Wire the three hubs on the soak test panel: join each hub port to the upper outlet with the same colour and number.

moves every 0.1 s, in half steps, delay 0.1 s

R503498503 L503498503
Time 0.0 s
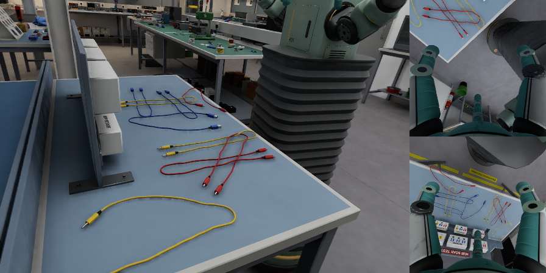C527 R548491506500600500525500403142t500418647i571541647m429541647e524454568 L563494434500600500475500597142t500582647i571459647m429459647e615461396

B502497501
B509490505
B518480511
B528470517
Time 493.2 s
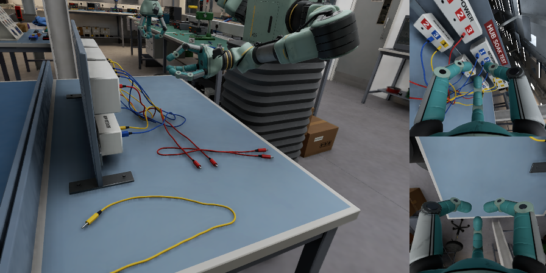C527 R446539552500600500401500514026t500479632i518510632m482511633e473469617 L480543443405511471490401496026t500521647i519490647m482489647e577511409

hold
hold
B500504500
B500512500
B501522500
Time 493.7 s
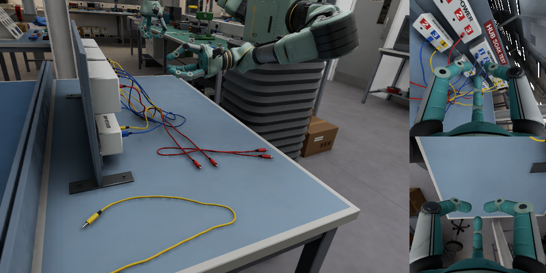C527 R446539552500600500401500514026t500479632i518510632m482511633e473469617 L480542443405510471490401497026t500521647i519490647m482489647e577511409

B501531500
B501539500
B501547500
B502554500
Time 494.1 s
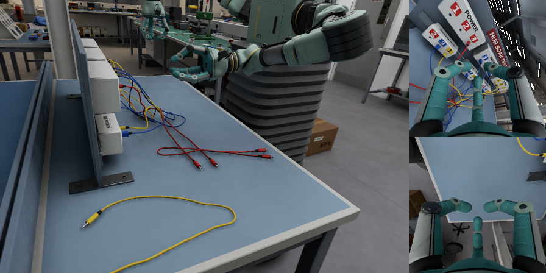C527 R450539542500600500401500514026t500479632i518510632m482511633e478469606 L484543433405511471490401497026t500521647i519490647m482489647e582511399

B502560500
B502564501
B502567501
B502569501
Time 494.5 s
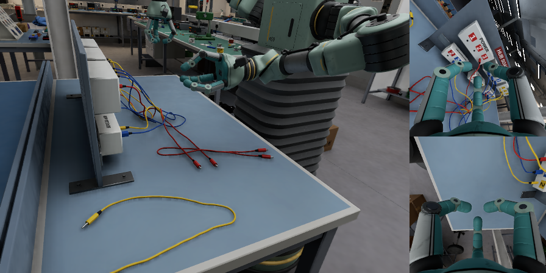C527 R460539521500600500401500514026t500479632i518510632m482511633e487469585 L493542411405510471490401497026t500521647i519490647m482489647e591511377

B502571500
B502571500
B502569500
B502565500
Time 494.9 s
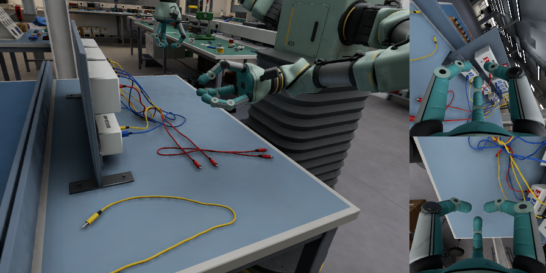C527 R471539494500600500401500514026t500479632i518510632m482511633e498469559 L505543385405510471490401497026t500521647i519490647m482489647e602511351

B502561500
B501556500
B501550501
B501543501
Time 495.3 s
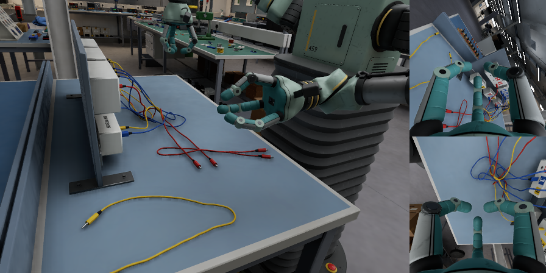C527 R481539471500600501401500514026t500479632i518510632m482511633e508469536 L515543361405510471490401496026t500521647i519490647m482489647e612511328

B501535500
B501526500
B501517500
hold
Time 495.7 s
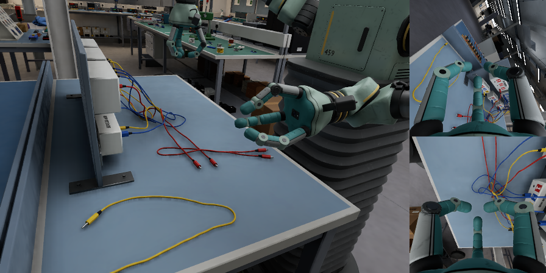C527 R487539457500600501401500514026t500479632i518510632m482511633e514469523 L521543347405510471490401496026t500521647i519490647m482489647e618511315

hold
hold
hold
hold
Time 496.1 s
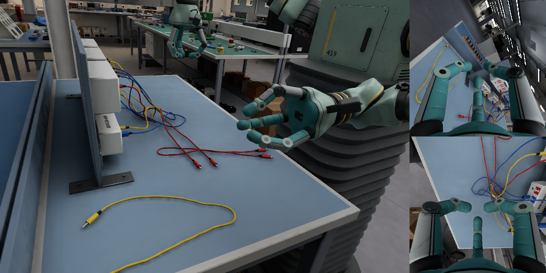C527 R487539456500600500401500514026t500479632i518510632m482511633e514469521 L521542347405510471490401497026t500521647i519490647m482489647e618511313

R504496495500500500500
hold
hold
hold
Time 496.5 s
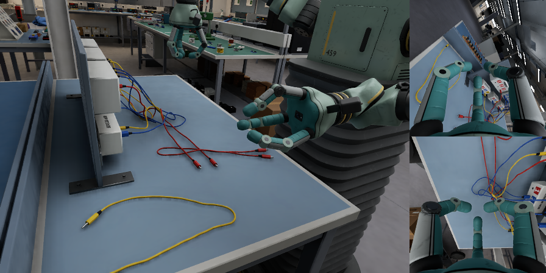C527 R488539456500600500401500514026t500479632i518510632m482511633e514469520 L521543346405510470490401496026t500521647i519490647m482489647e619511313

hold
R507504488500496500500 L501496509
R516510468500490500500 L500498511
R528522434500480500500 L498498514
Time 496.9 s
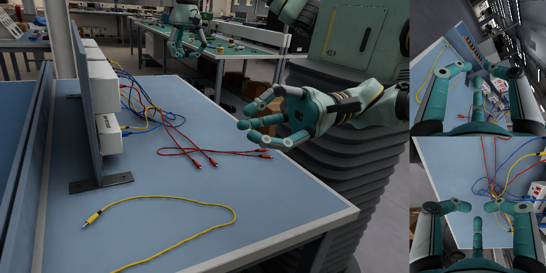C527 R488539455500600500401500513026t500479632i518510632m482511633e514469520 L521542346405510470490401497026t500521647i519490647m482489647e619511313

R537530409500472500500 L498498510498502499500
R544538388500466500500
R547540381500464500500 L501498503
R550542380498464499500
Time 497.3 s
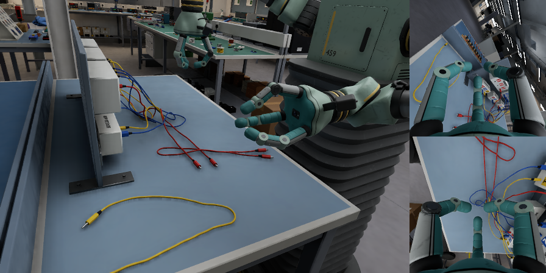C527 R493544441500600501400500499026t500479632i518510632m482511633e511471508 L520543348405511471490401497026t500521647i519490647m482489647e617511314

R550542380498464499500
R549544382498464499500
R547548381499464502500
R542562392497466501500
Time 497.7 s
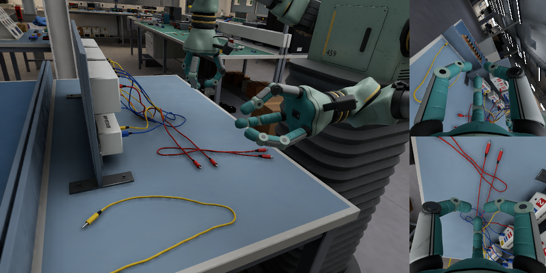C527 R501552420501600501403501477026t500479632i518510632m482511633e510476487 L521543348405511471490401497026t500521647i519490647m482489647e617511314

R537580409497470501500
R525598441498480499500
R515608470
R506600492
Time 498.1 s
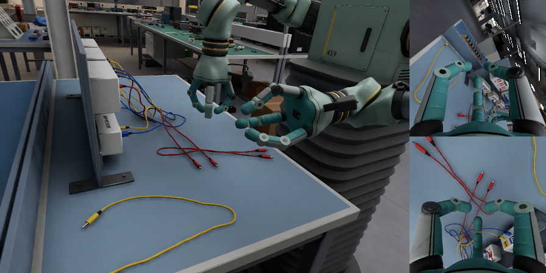C527 R508565402500600500409500459026t500479632i518510632m482511633e512485470 L521543348405511471490401497026t500521647i519490647m482489647e617511314

R502584501
R501558503
R501536503
R501516503
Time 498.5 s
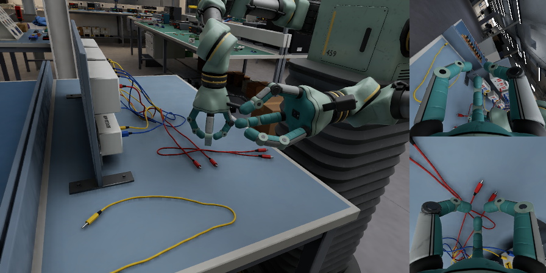C527 R508582401501600500409501458026t500479632i518510632m482511633e511496466 L520543348405511471490401497026t500521647i519490647m482489647e617511314

R503504503
hold
hold
hold
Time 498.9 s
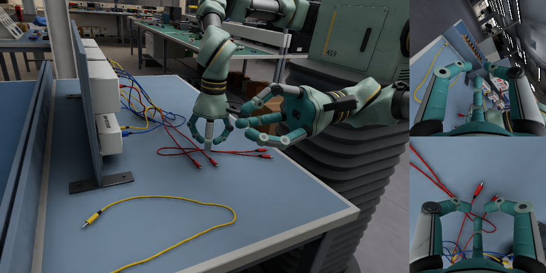C527 R509584401500600500409500458026t500479632i518510632m482511633e511498466 L521543348405511471490401497026t500521647i519490647m482489647e617511314

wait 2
R505504498
R511514490499498502500
R520532478499496502500
R526544470
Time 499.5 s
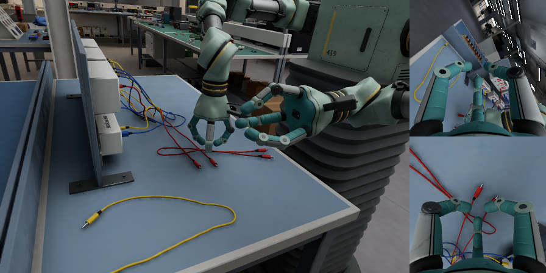C527 R509586399500600500409500458026t500479632i518510632m482511633e511498465 L521543348405511471490401497026t500521647i519490647m482489647e617511314

R522546475500496500500
R514538482
R507528494
R504522502
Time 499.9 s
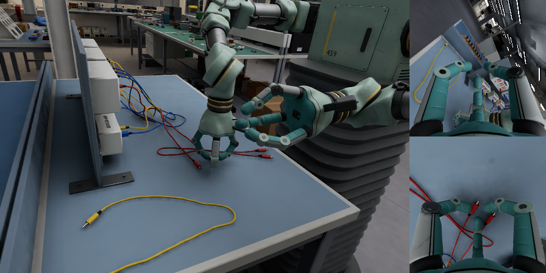C527 R513593395500600500410500456026t500479632i518510632m482511633e514504459 L521543348405511471490401497026t500521647i519490647m482489647e617511314

R502514505 L502496505
R500508504
hold
hold
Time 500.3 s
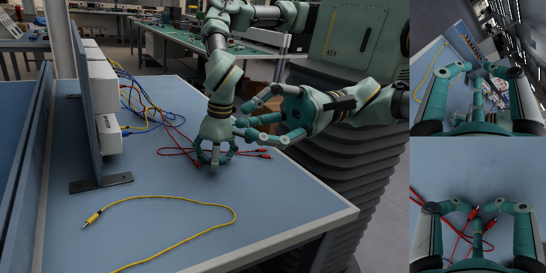C527 R513596395500600500410500456026t500479632i518510632m482511633e514507459 L521543348405511471490401497026t500521647i519490647m482489647e617511314

hold
R501498503t500504500i496498500m504498500
R501500503t500505500m504497500
Ri496498500m505497500
Rt500504501i496497500m505497500
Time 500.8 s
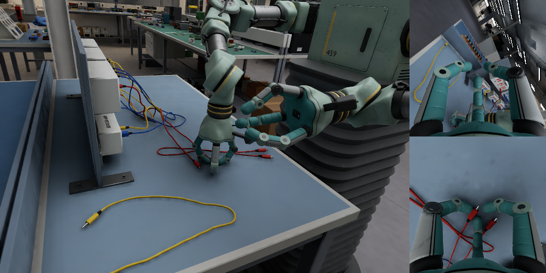C527 R513597395500600500410500456020t500482632i515509633m484509633e514507459 L521543348405511471490401497026t500521647i519490647m482489647e617511314

R503498503i496498500m504498500
Rt500498500i496498500m499500500
Ri496497500
Rt500503498i498498498m504497497
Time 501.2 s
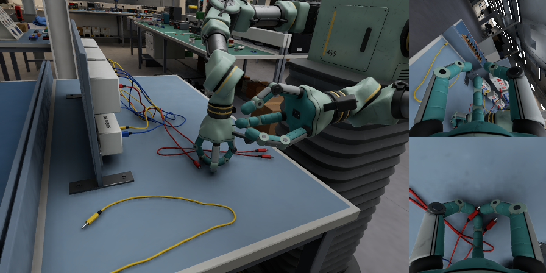C527 R513597395500600500410500456013t500484633i511507633m487508633e514507459 L521543348405511471490401497026t500521647i519490647m482489647e617511314

Rt500507497i495497495m508495495
Rt500510495i492495492m512493492
Rm510494493
Ri494494495m507494495
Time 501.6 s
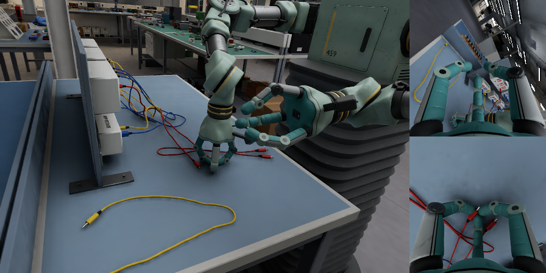C527 R513597395500600500410500456007t500485632i507506630m491507631e514507459 L521543348405511471490401497026t500521647i519490647m482489647e617511314

Rt500507496i496495497m503495497
R501496503t500506497i498496499m501495499
R501490503
R501480503
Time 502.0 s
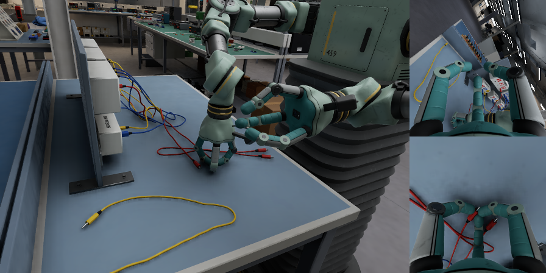C527 R513597395500600500410500456006t500486632i507506630m492507631e514507459 L521543348405511471490401497026t500521647i519490647m482489647e617511314

R501454503m502495497
R501426503
R500392504
R498374506500502500500
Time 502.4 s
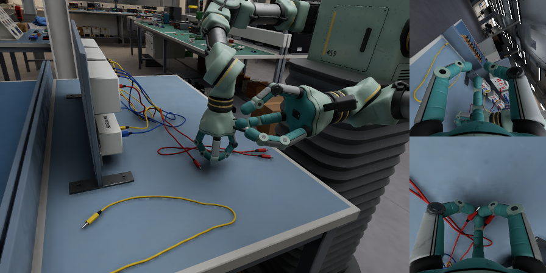C527 R513591395500600500410500456006t500486632i507506631m492507631e514503460 L521543348405511471490401497026t500521647i519490647m482489647e617511314

R487374510499512502500
R474388515499528502500 L500498504
R465412520498556506500t500507495i499495498 L497498518
R458434521494578508500t500508495i498494498m503494497 L490498537
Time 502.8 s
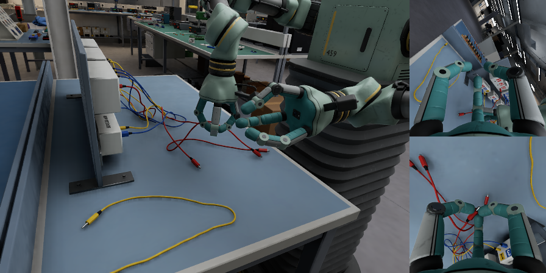C527 R511570396499600499408499462006t500486632i507506631m492507631e513488463 L521543348405510471490401497026t500521647i519490647m482489647e617511314

R455452524492594509500t500509494i497493496m504494496 L482498573
R450458526490598509500i496493496m505493495 L474498602e400538544
R446460529488600508500m504493495 L466498625499500502500e379550563
R442462529487600510500 L464496635e375558577
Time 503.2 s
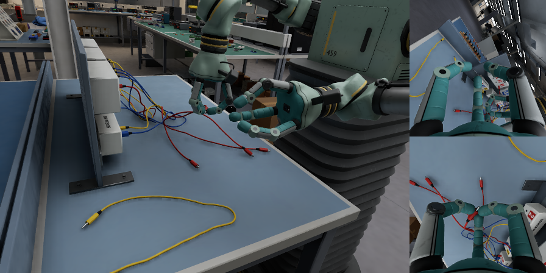C527 R502560399493600497401494512006t500486632i507505631m492507631e513482469 L518543358405511471490401497026t500521647i519490647m482489647e607515317

R442464529485600509500 L463496637e382568591
R444464528483596508500 L466498635e392568599
R452468525484586506500 L466498629e406566603
R460472522485572504500 L469498622e416554603
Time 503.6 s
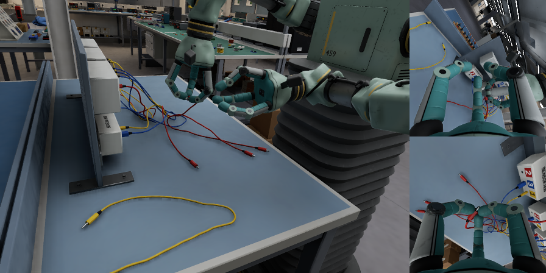C527 R492554404486599495426493567006t500486632i507505631m492507631e511480475 L511543381405510471490401498026t500521647i519490647m482489647e586527332

R473480517489550504500 L475498603499500502500e434542592
R483486510492532503500 L480498583e451528575
R494492504497516501500 L486496557e469516552
L493498536e481508535
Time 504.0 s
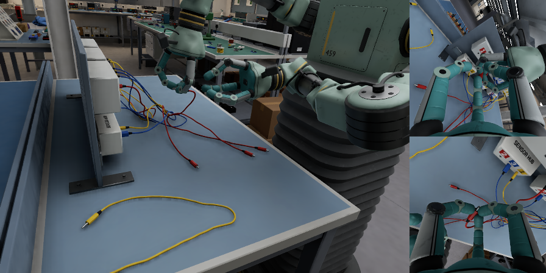C527 R485550407482598493454497589006t500486632i507505631m492507631e511479478 L506543400405509471491400498026t500521647i519490647m482489647e573536349

R502496501500502500500t500510493i497493497m503493496 L499496517
hold
R504498502
hold
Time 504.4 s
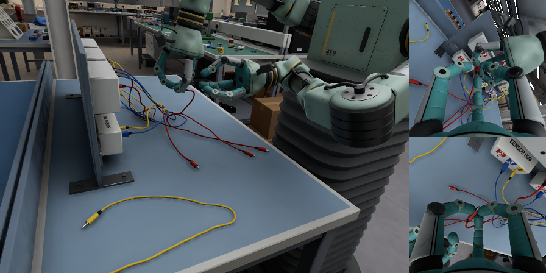C527 R485550407481598493457498590006t500486632i507505631m492507631e511479479 L504543405405509471491400498026t500521647i519490647m482489647e571538353

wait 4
R503498499 L503498499
Rm502493496
hold
hold
L499500508501498503500
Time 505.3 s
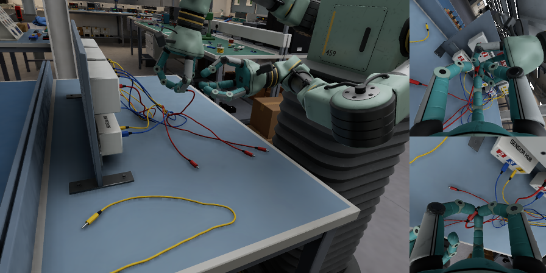C527 R485550407481598493457498590006t500486632i507505631m492507631e511479478 L504543405405509471491400498026t500521647i519490647m482489647e571538353

L495504517500496504500
L482514531499492508500
L473520538495490511500
L463528530494490513500
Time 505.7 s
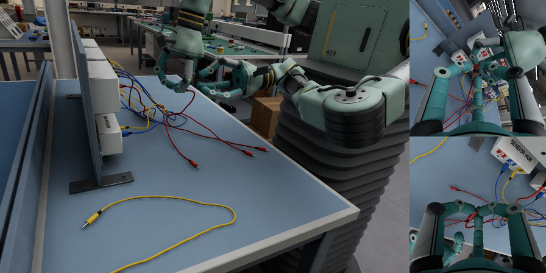C527 R485550406481598493457498590006t500486632i507505631m492507631e511479478 L502545408405506468494400498026t500521647i519490647m482489647e570540357

L462530512495490511500
L465524496
Ri498493497m501492496 L470510489
L476498490
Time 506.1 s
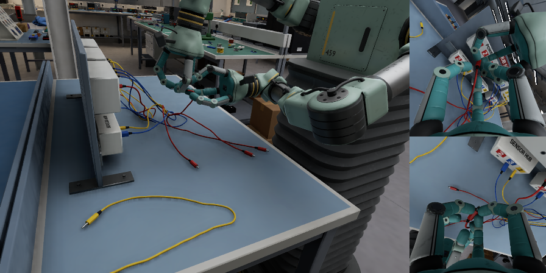C527 R485550407481598493457498590006t500486632i507505631m492506631e511479478 L495550410407500463500400500026t500521647i519490647m482489647e567543364

R504496500 L482494492e488472497
L487496494500500500500
L493496497
hold
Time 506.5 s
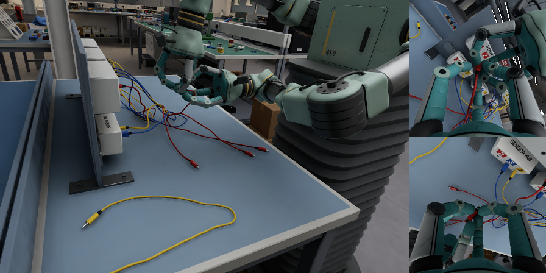C527 R485550407481598493457498590006t500486632i507505631m492506631e511479478 L491549408407500463500400500026t500521647i519490647m482489647e565539364

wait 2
Lt500494500i496502500m505503500
hold
Lt500494500i496502500m505503500
Lt500494500i495502500m505503500
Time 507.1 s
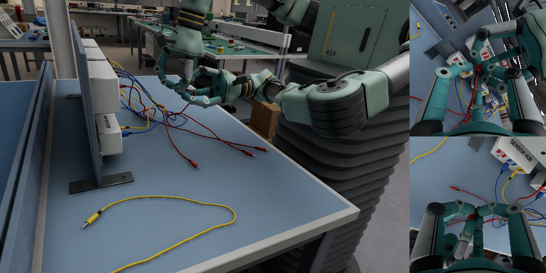C527 R485550407481598493457498590006t500486632i507505631m492506631e511479478 L491549408407500463500400500019t500517647i516491647m485491647e565539364

Lt500494500i496502500m505503500
Lt500494499i495503500m506503499
Lt500499499i495503500m506504499
Lt500500499i499501500m506505499
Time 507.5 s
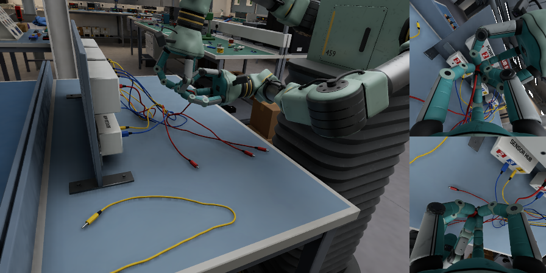C527 R485550407481598493457498590006t500486632i507505631m492506631e511479478 L491549408407500463500400500010t500512648i512493647m489493648e565539364

Lt500497499i498502499m502502499
Lt500490496i491505495m508505495
Lt500485493i485508491m513508491
Rm501491496 Lt500487493
